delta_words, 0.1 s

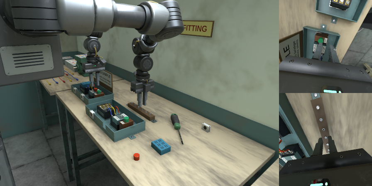R 21 394 862, 0 100 0, 81 0 59, 18. L -241 335 983, 1 100 0, -81 1 -59, 22. Camera 1272, 1 36 93, 100 -2 0

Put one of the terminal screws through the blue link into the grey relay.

R down 3 tipaway 0 L right 0
